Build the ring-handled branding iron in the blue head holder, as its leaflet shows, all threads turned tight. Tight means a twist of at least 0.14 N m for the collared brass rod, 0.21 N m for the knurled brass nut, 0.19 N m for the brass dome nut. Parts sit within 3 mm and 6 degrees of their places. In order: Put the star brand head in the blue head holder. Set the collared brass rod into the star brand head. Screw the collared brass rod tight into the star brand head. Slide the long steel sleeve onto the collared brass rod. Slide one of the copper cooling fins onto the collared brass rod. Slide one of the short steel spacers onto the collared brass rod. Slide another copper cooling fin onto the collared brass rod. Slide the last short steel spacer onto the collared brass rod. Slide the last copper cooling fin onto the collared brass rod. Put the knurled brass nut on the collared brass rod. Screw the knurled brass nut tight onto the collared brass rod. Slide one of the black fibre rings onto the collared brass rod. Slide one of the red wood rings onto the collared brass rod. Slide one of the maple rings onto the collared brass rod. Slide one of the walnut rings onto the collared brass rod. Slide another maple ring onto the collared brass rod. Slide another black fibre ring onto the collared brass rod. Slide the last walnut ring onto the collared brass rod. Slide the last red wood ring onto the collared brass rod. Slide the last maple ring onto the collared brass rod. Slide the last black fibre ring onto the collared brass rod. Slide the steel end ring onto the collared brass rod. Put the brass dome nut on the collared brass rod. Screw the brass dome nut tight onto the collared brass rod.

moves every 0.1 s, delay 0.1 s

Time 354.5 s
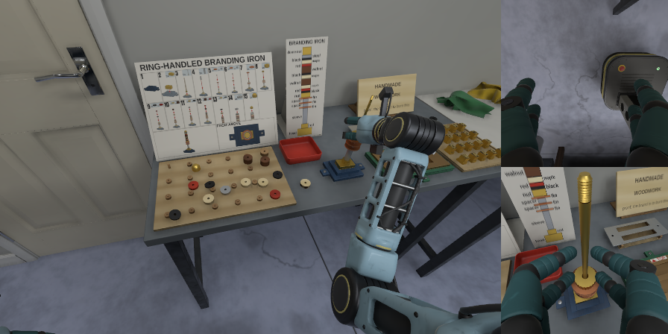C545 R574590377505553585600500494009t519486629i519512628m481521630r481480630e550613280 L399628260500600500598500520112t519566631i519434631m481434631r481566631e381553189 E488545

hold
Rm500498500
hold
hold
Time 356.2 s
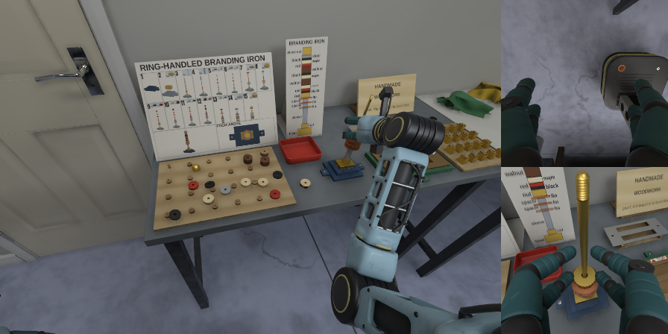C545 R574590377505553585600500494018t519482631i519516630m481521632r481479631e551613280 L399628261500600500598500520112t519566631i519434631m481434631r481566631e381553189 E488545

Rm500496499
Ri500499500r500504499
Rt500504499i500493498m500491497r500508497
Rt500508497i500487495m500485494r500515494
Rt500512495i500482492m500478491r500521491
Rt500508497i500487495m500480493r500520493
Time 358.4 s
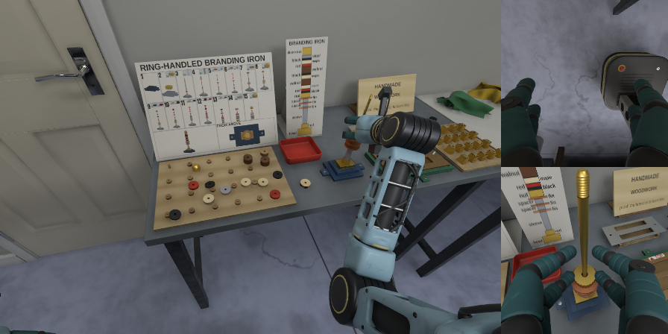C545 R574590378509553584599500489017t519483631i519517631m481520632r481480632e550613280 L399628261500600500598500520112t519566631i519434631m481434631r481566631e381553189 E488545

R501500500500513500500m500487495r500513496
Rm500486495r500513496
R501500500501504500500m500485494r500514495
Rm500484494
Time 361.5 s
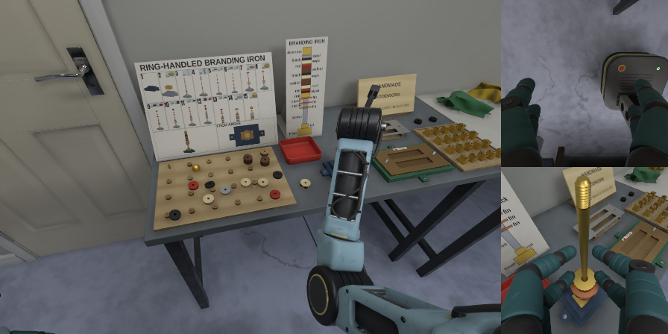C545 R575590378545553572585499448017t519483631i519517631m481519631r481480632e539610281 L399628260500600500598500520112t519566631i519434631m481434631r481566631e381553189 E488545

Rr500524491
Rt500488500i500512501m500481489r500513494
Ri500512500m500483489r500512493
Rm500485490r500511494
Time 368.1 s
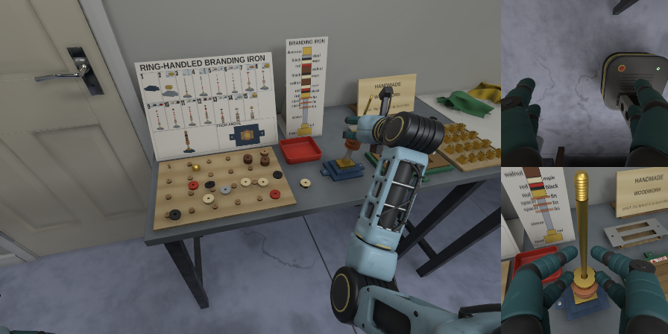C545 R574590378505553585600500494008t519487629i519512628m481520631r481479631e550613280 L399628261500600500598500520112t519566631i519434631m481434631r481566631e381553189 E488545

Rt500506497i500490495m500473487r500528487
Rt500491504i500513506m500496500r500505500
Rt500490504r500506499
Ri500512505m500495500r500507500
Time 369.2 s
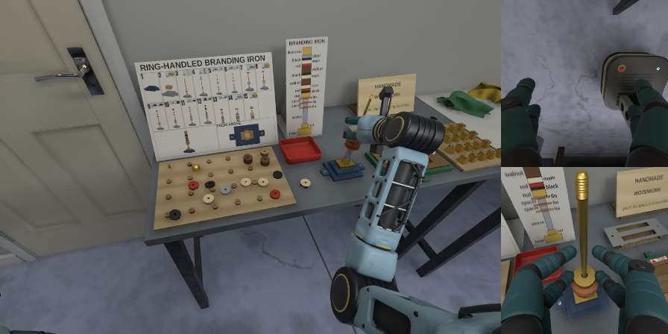C545 R574590378505553585600500494016t519484631i519516631m481520633r481479633e550613280 L399628261500600500598500520112t519566631i519434631m481434631r481566631e381553189 E488545

Rt500515493i500477488m500469485r500532484
Rt500509496i500486493m500471486r500530486
Rt500502499i500496498m500479491r500522491
Rt500494502i500507502m500489496r500512496
Rt500493502i500509503m500492497r500509497
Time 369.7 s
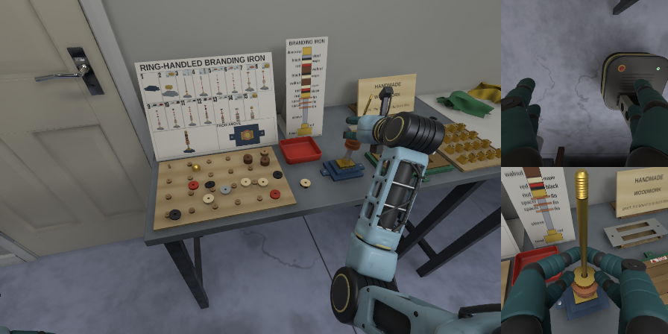C545 R574590378505553585600500494000t519492628i519503626m481520632r481480632e550613280 L399628261500600500598500520112t519566631i519434631m481434631r481566631e381553189 E488545

hold
Rt500502499i500497499m500484494r500517494
Rt500511496i500485493m500474489r500528488
Rt500518491i500474484m500463480r500538479
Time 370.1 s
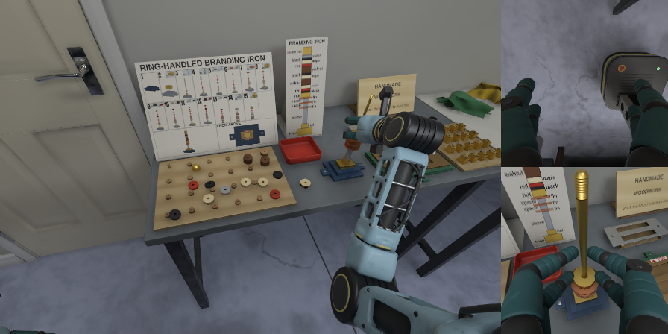C545 R574590378505553585600500494009t519486630i519511629m481520632r481479632e550613280 L399628261500600500598500520112t519566631i519434631m481434631r481566631e381553189 E488545

Rt500515493i500478487m500463480r500539479
Rt500507497i500489494m500470486r500531485
Rt500500501i500499499m500480492r500522491
Rt500494502i500508503m500490497r500512496
Rt500492503i500510504m500492498r500509498
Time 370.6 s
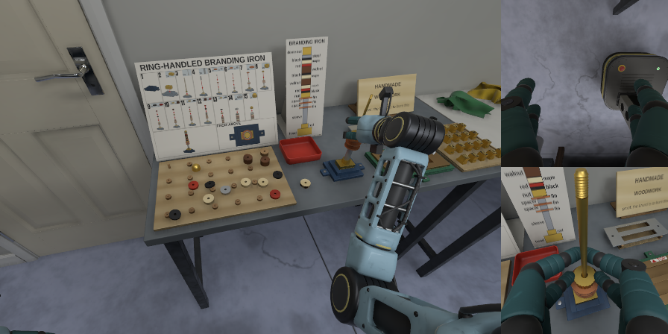C545 R574590378505553585600500494000t519491628i519503626m481519631r481480632e550613280 L399628261500600500598500520112t519566631i519434631m481434631r481566631e381553189 E488545

Rt500494502
Rt500503498i500496498m500482494r500519493
Rt500513494i500483491m500472488r500530487
R501501500t500517491i500475485m500464481r500537480
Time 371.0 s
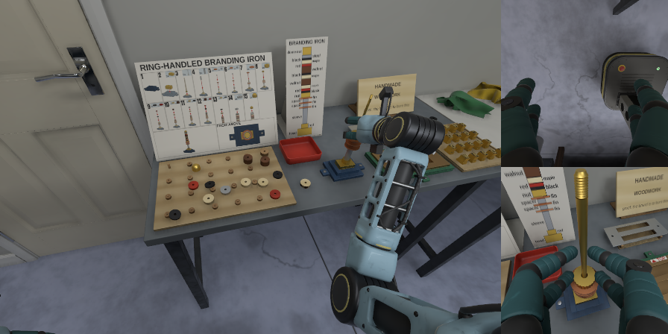C545 R574590378505553585600500494009t519486630i519511629m481520632r481479632e550613280 L399628261500600500598500520112t519566631i519434631m481434631r481566631e381553189 E488545

Rt500513494i500481488r500537480
R501502500t500505498i500491495m500472487r500529486
Rt500499501i500501500m500482493r500520493
Rt500492503i500510504m500492497r500509497
Ri500510504m500492498
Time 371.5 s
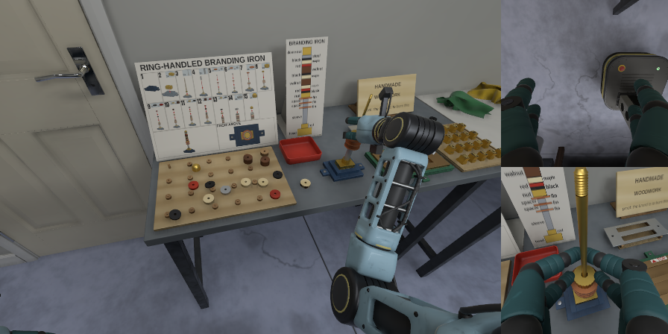C545 R574590378505553585600500494000t519491627i519503626m481519632r481480632e550613280 L399628261500600500598500520112t519566631i519434631m481434631r481566631e381553189 E488545

Rt500497501i500504502m500487496r500514496
Rt500509497i500488495m500475490r500526490
Rt500518491i500475485m500464481r500537480
Rt500517491i500475484m500461478r500539478
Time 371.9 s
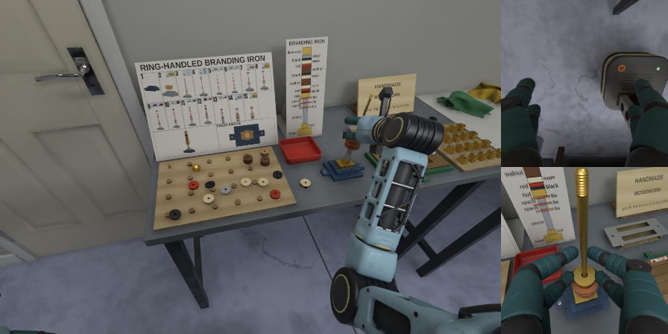C545 R574590378505553585600500494004t519488629i519508628m481520632r481480632e550613280 L399628261500600500598500520112t519566631i519434631m481434631r481566631e381553189 E488545

Rt500510495i500485491m500466482r500535482
Rt500503499i500494497m500474489r500526489
R501501500500503500500t500496501i500504501m500484494r500517494
R501501500500508500500t500491503i500511504m500492498r500509498
R501501500500513500500
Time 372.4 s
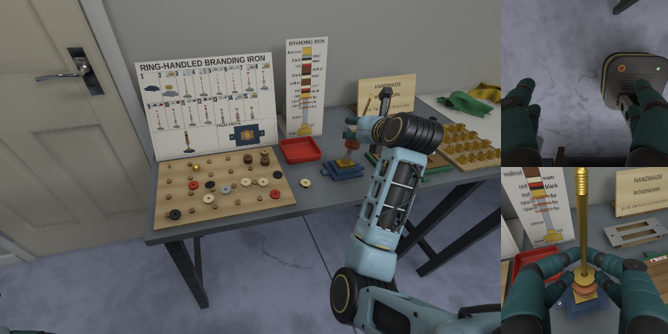C545 R574590378506553585600500493000t519490628i519504626m481520632r481480632e550613280 L399628261500600500598500520112t519566631i519434631m481434631r481566631e381553189 E488545

R501501500500515500500t500499501i500503501m500486496r500515495
R501501500500513500500t500511495i500486493m500473488r500527488
Rt500520490i500473484m500462479r500538479
R501501500500504500500t500517491i500475484m500461477r500539478
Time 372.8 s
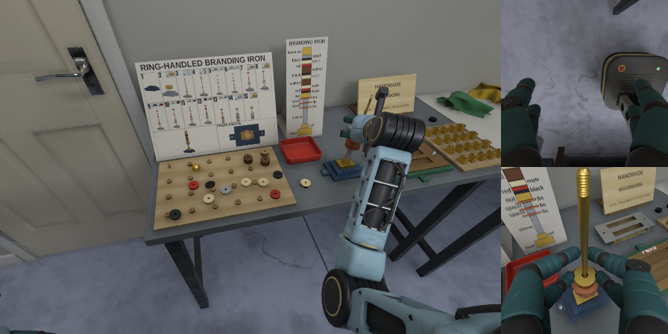C545 R575590378519553583598500478000t519491627i519504626m481520632r481481631e546612280 L399628261500600500598500520112t519566631i519434631m481434631r481566631e381553189 E488545

Rt500509496i500485491m500464481r500535482
Rt500503499i500494497m500473488r500527489
Rt500497501i500503501m500482493r500517494
R501501500500501500500t500491503i500512504m500491497r500508498
R501501500500506501500t500492503i500511504
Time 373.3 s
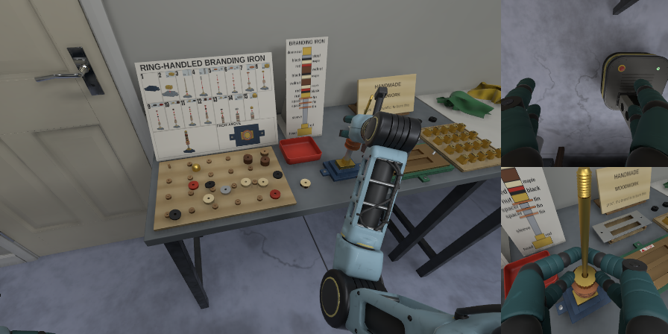C545 R574590378521553582597499476000t519491627i519503625m481520632r481481631e545612280 L399628261500600500598500520112t519566631i519434631m481434631r481566631e381553189 E488545

R501501500500511501500t500498501i500503501m500485495r500514496
R501501500500510500500t500511496i500485493m500472488r500527489
Rt500520490i500472483m500461478r500538479
R502501500501503500500t500517491i500476485m500460477r500538478
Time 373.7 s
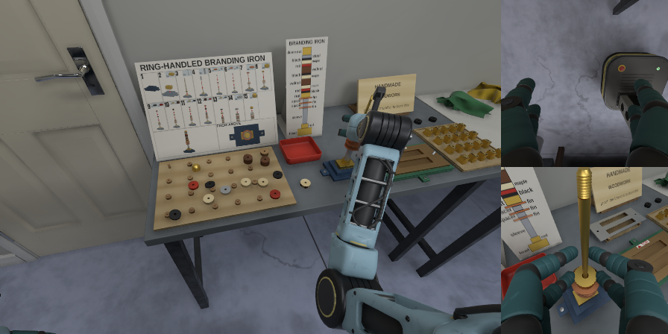C545 R574590378526553580595500469009t519485629i519511628m481521632r481481631e543612280 L399628261500600500598500520112t519566631i519434631m481434631r481566631e381553189 E488545

Rt500510495i500486491m500463480r500534481
R502500500t500503498i500494497m500472487r500526488
Rt500497502i500503502m500481494r500517494
Rt500491504i500512505m500491498r500507498
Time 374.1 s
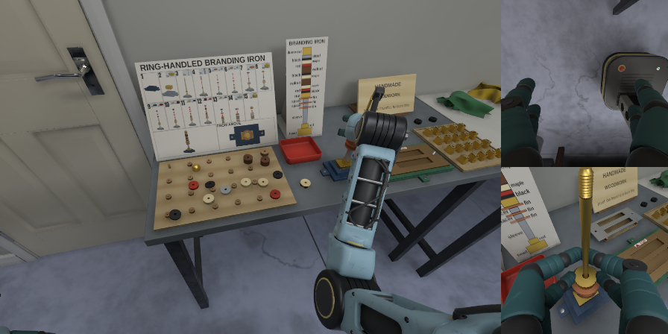C545 R574590378529553580594500466000t519491627i519502624m481521632r481482631e543612279 L399628261500600500598500520112t519566631i519434631m481434631r481566631e381553189 E488545

R502501500500500500500
Rt500499500i500503501m500484495r500513496
Rt500511495i500486493m500471488r500526489
Rt500520490i500473484m500461478r500537479
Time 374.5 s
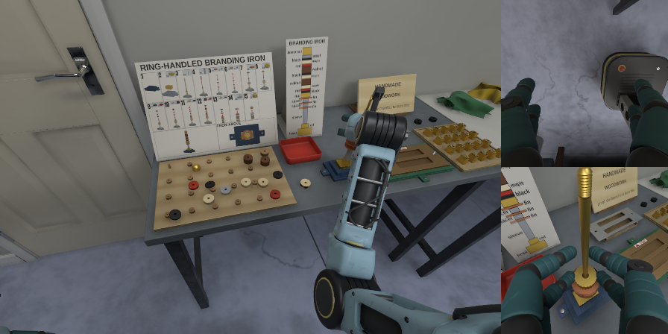C545 R575590378529553580594500466011t519484630i519512629m481521632r481481632e543612279 L399628261500600500598500520112t519566631i519434631m481434631r481566631e381553189 E488545

Rt500517491i500476485m500460477r500538478
Rt500510495i500486491m500464480r500535481
R501500500500502500500t500503499i500495497m500472488r500526488
R501500500500506500500t500497502i500504502m500482494r500517494
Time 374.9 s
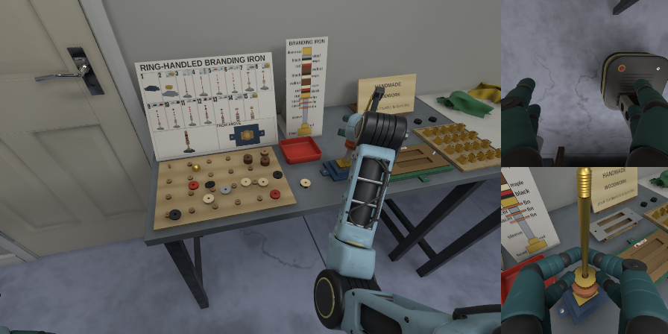C545 R575590378529553580594500466000t519492627i519502625m481520632r481482631e543612280 L399628261500600500598500520112t519566631i519434631m481434631r481566631e381553189 E488545

R501500500500507500500t500491504i500512505m500491498r500508498
R501500500500506500500t500492503m500491497
Rt500501499i500499499m500481493r500518494
Rt500513494i500483491m500469486r500529487
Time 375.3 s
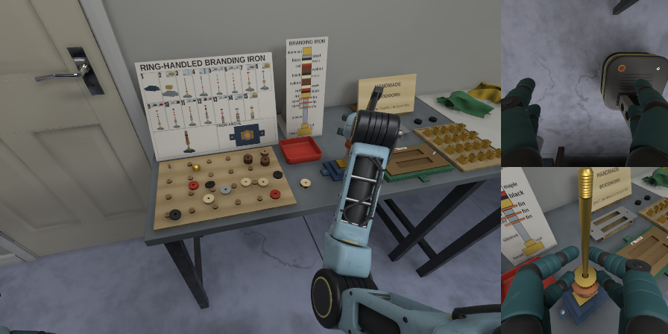C545 R575590378534553577592499460010t519485630i519511628m481521633r481481632e541611280 L399628261500600500598500520112t519566631i519434631m481434631r481566631e381553189 E488545

Rt500520490i500473483m500460477r500537479
Ri500479486r500537478
Rt500507497i500489494m500467483r500531485
R502501500500504500500t500501500i500498499m500476490r500522491
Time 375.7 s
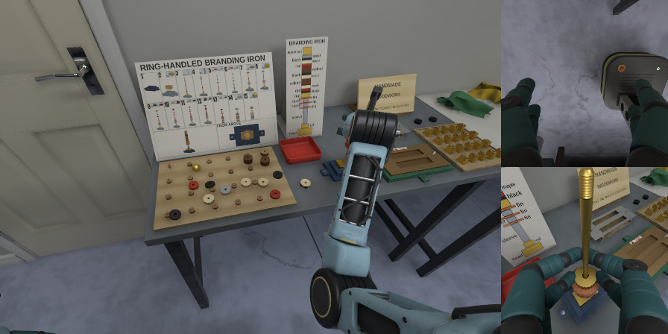C545 R575590378535553577591499459000t519492627i519502624m481520632r481482631e541611280 L399628261500600500598500520112t519566631i519434631m481434631r481566631e381553189 E488545

R502501500500507500500t500494502i500507503m500486495r500512496
R501500500501507500500t500491503i500512505m500491497r500507498
Ri500510504m500490497
Rt500503499i500496498m500479492r500518493
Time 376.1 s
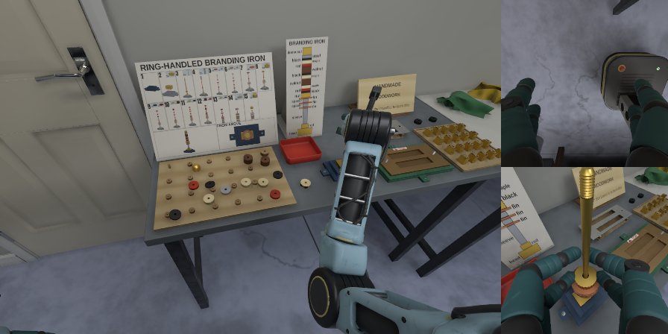C545 R575590378539553575589499454004t519487629i519508627m481521632r481481631e540611280 L399628261500600500598500520112t519566631i519434631m481434631r481566631e381553189 E488545

Rt500515493i500480489m500467484r500530485
Rt500520490i500472483m500459477r500538479
R502500500t500514493i500480487r500537479
Rt500507497i500489494m500466483r500531485
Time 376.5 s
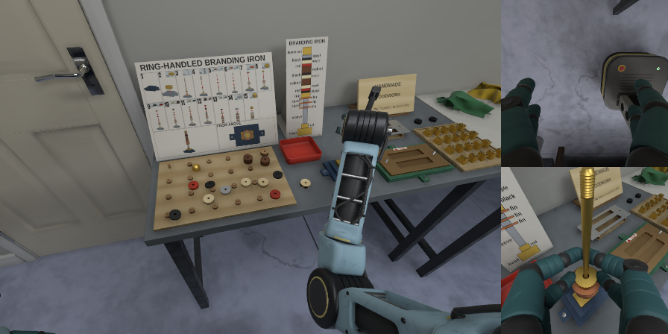C545 R575590378540553575588500453000t519492626i519503624m481521632r481482631e539611280 L399628261500600500598500520112t519566631i519434631m481434631r481566631e381553189 E488545

Rt500501500i500498499m500475490r500522491
R502500500t500495502i500507503m500485495r500512496
Rt500492503i500512505m500490497r500507498
Rt500493503
Rt500503499i500496498m500479492r500519493
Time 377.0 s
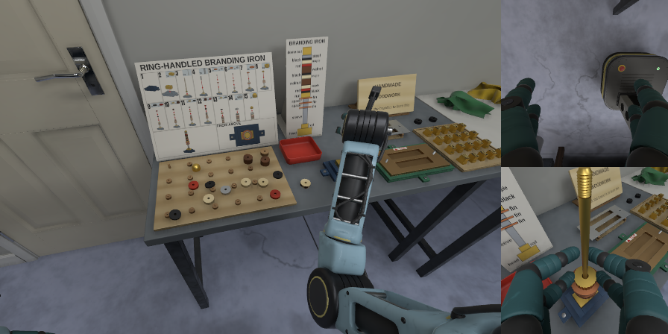C545 R575590378540553575588500453008t519486629i519509628m481521632r481481631e539610280 L399628261500600500598500520112t519566631i519434631m481434631r481566631e381553189 E488545

R502500500t500515493i500479489m500467484r500532485
Rt500520490i500472483m500460477r500539478
Ri500480487
Rt500507497i500490494m500468484r500531485
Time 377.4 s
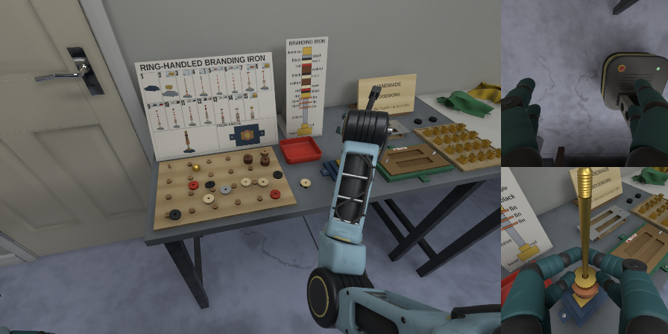C545 R575590378540553575588500453000t519492627i519502625m481520632r481482631e539610280 L399628261500600500598500520112t519566631i519434631m481434631r481566631e381553189 E488545

Rt500501500i500499499m500477490r500522491
Rt500494503i500508504m500486496r500512497
Rt500491503i500512504m500491497r500508498
Rt500495502i500508503m500488496r500511497
Rt500507497i500491496m500475490r500524490
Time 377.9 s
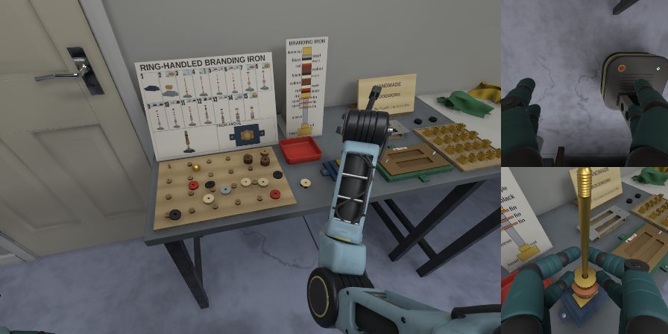C545 R575590378540553575588500453001t519488628i519506626m481521632r481481632e539610280 L399628261500600500598500520112t519566631i519434631m481434631r481566631e381553189 E488545

Rt500517492i500476487m500464481r500535482
Rt500518490i500474484m500460477r500538478
R502501500500503500500t500510495i500484490m500463480r500536481
R501501500500508501500t500504498i500494496m500471487r500527487e500498504
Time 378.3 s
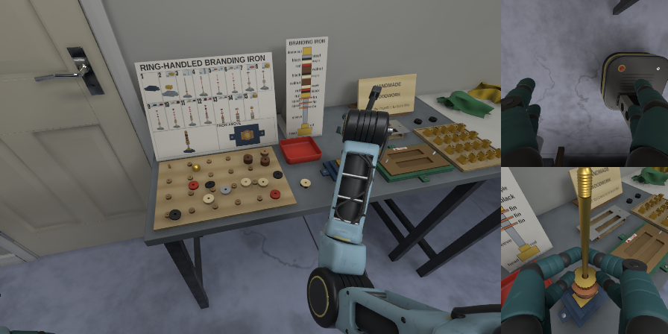C545 R575590378540553575588500453000t519492627i519502625m481520632r481481631e539610280 L399628261500600500598500520112t519566631i519434631m481434631r481566631e381553189 E488545

R501500500500511501500t500497501i500503501m500481493r500518493e502498505
Rt500491504i500512505m500491498r500508498
Rm500490497
R502500500500502500500t500497501i500504502m500485495r500512496
